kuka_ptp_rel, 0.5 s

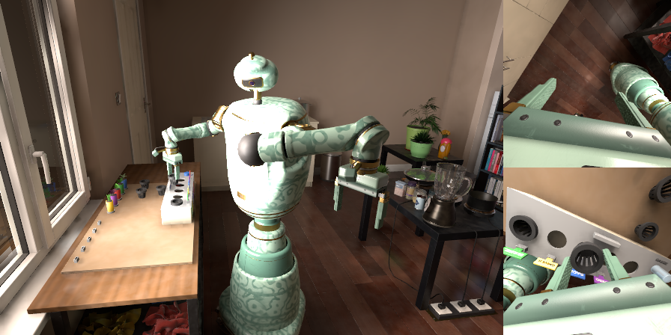R joints -44 59 43 133 105 -115 51, 249 -452 190, 0 -1 -100, 11 -99 1, 57. L joints 104 13 73 113 33 127 7, 213 580 392, 0 0 -100, 0 -100 0, 110. Torso joints 322. Base. Camera 878 970 772, -59 -73 -33, -78 62 1

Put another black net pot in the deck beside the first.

R: PTP_REL {A1 11.33, A2 11.26, A3 -23.26, A4 4.66, A5 -8.88, A6 9.30, A7 6.57}
R: GRIP(53.0)
L: PTP_REL {A1 -0.14, A2 -0.04, A3 0.07, A4 0.07, A5 0.12, A6 -0.02, A7 0.01}
